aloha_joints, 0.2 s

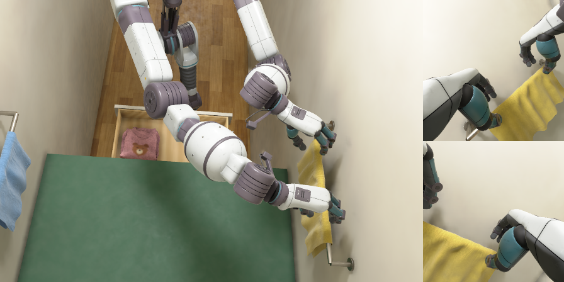R joints 83 5 -21 42 67 -60 -41, 1003 4 1345, 35 41 -84, 54 65 54, 44, tips 21 26 153, 30 90 155, 6 90 155. L joints 67 4 -36 93 -29 -109 48, 817 95 1344, 41 34 -85, -64 -56 -53, 44, tips 21 -26 153, 30 -90 155, 6 -90 154. Torso joints 570. Base. Camera 1113 -520 2385, -37 29 -88, 43 90 11
[1.172, 0.076, -0.623, 1.620, -0.513, -1.907, 0.845, 0.37, 0.021, -0.026, 0.153, 0.030, -0.090, 0.155, 0.006, -0.090, 0.154, 1.452, 0.091, -0.372, 0.741, 1.172, -1.043, -0.712, 0.37, 0.021, 0.026, 0.153, 0.030, 0.090, 0.155, 0.006, 0.090, 0.155, 0.570, 0.000, 0.000, 0.000]

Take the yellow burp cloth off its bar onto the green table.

[1.163, 0.091, -0.628, 1.613, -0.501, -1.891, 0.863, 0.37, 0.021, -0.026, 0.153, 0.030, -0.090, 0.155, 0.006, -0.090, 0.154, 1.452, 0.078, -0.371, 0.712, 1.175, -1.025, -0.736, 0.37, 0.021, 0.026, 0.153, 0.030, 0.090, 0.155, 0.006, 0.090, 0.154, 0.570, 0.000, 0.000, 0.000]
